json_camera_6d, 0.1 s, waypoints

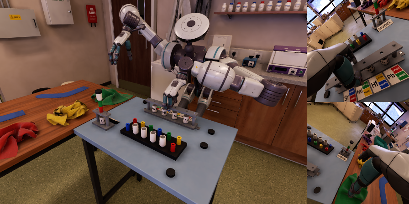R -190 -264 1027, -1 90 44, -59 35 -73, 119, tips 21 -14 152, 30 130 154, 6 130 155. L 98 32 949, 1 89 46, 57 -38 72, 17, tips 25 -32 133, 26 -83 135, 9 -56 78. Camera 1374, 1 -90 -45
{"right": {"position": [-0.190, -0.264, 1.027], "rotation": [0.809, 0.270, -0.523, -0.588, 0.354, -0.727], "gripper": 0.119, "thumb": [0.021, -0.014, 0.152], "index": [0.030, 0.130, 0.154], "middle": [0.006, 0.130, 0.155]}, "left": {"position": [0.098, 0.032, 0.949], "rotation": [-0.818, -0.261, 0.512, 0.575, -0.381, 0.724], "gripper": 0.017, "thumb": [0.025, -0.032, 0.133], "index": [0.026, -0.083, 0.135], "middle": [0.009, -0.056, 0.078]}}

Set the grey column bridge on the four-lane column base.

{"right": {"position": [-0.190, -0.264, 1.027], "rotation": [0.808, 0.270, -0.523, -0.588, 0.353, -0.727], "gripper": 0.119, "thumb": [0.021, -0.014, 0.152], "index": [0.030, 0.130, 0.154], "middle": [0.006, 0.130, 0.155]}, "left": {"position": [0.098, 0.032, 0.949], "rotation": [-0.819, -0.261, 0.511, 0.574, -0.375, 0.728], "gripper": 0.018, "thumb": [0.025, -0.031, 0.133], "index": [0.026, -0.084, 0.135], "middle": [0.009, -0.056, 0.078]}}
